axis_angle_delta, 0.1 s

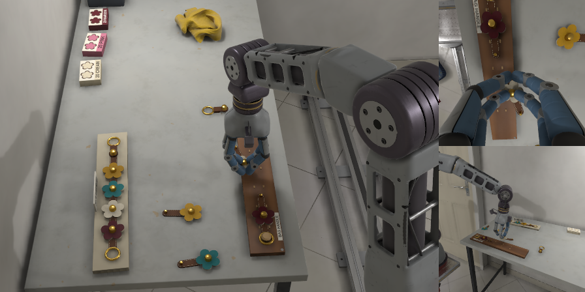R 548 -363 63, 0 12 -99, 100 -2 0, 0, tips 18 -6 146, 18 7 146, -18 11 147, -18 -11 147. Base. Camera 650 454 978, -4 -69 -72, -100 5 1

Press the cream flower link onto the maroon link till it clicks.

position: -1.6 5.0 -0.3; rotation: 0.01 0.03 -1.00 15.7; thumb: 0.0 0.2 -0.1; index: 0.0 -0.3 -0.2; middle: 0.0 -0.6 -0.2; ring: 0.0 0.6 -0.2
base: 0.0 0.0 0.0
